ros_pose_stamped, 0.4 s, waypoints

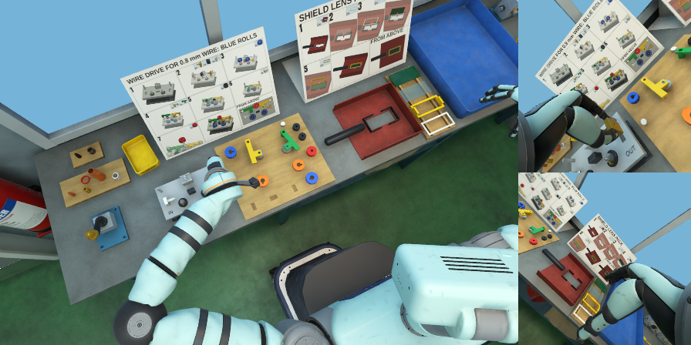R 320 -393 347, 0 0 -100, 100 0 0, 81, tips 13 -10 103, 18 89 104, 3 89 105. L 522 229 144, -1 -1 -100, -100 -1 1, 9, tips 13 -25 104, 13 -54 105, 6 -38 53. Base. Camera 243 240 966, 28 -13 -95, -42 -91 0
right_pose: {position: {x: 0.3202, y: -0.3926, z: 0.3470}, orientation: {x: 0.706, y: 0.708, z: 0.000, w: 0.000}}
right_gripper: {position: 0.0806}
right_thumb: {thumb_x: 0.0126, thumb_y: -0.0103, thumb_z: 0.1033}
right_index: {index_x: 0.0178, index_y: 0.0890, index_z: 0.1043}
right_middle: {middle_x: 0.0034, middle_y: 0.0895, middle_z: 0.1053}
left_pose: {position: {x: 0.5218, y: 0.2295, z: 0.1443}, orientation: {x: 0.710, y: -0.704, z: 0.000, w: 0.006}}
left_gripper: {position: 0.0087}
left_thumb: {thumb_x: 0.0128, thumb_y: -0.0247, thumb_z: 0.1040}
left_index: {index_x: 0.0129, index_y: -0.0540, index_z: 0.1052}
left_middle: {middle_x: 0.0059, middle_y: -0.0380, middle_z: 0.0530}
base: {forward: 0.0000, left: 0.0000, turn_left: 0.000}

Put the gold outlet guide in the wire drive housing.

right_pose: {position: {x: 0.3204, y: -0.3925, z: 0.3469}, orientation: {x: 0.706, y: 0.708, z: 0.000, w: 0.000}}
left_pose: {position: {x: 0.5326, y: 0.2521, z: 0.1032}, orientation: {x: 0.710, y: -0.704, z: 0.000, w: 0.003}}
left_gripper: {position: 0.0000}
left_thumb: {thumb_x: 0.0136, thumb_y: -0.0371, thumb_z: 0.1005}
left_index: {index_x: 0.0149, index_y: -0.0408, index_z: 0.1010}
base: {forward: 0.0000, left: 0.0001, turn_left: 0.000}
